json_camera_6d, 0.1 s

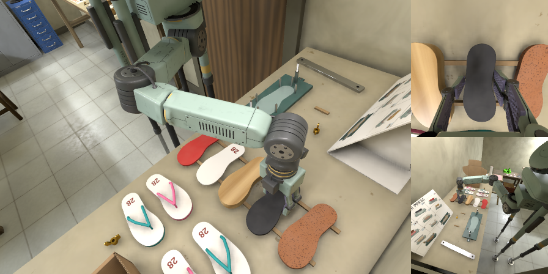R 189 157 628, 17 64 75, 65 50 -57, 59. Base. Camera 632, -17 -63 -76
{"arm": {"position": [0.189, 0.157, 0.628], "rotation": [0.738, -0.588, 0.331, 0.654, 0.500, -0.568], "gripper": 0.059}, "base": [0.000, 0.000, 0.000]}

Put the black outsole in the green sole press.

{"arm": {"position": [0.189, 0.154, 0.626], "rotation": [0.738, -0.588, 0.330, 0.653, 0.501, -0.568], "gripper": 0.055}, "base": [0.000, 0.000, 0.000]}
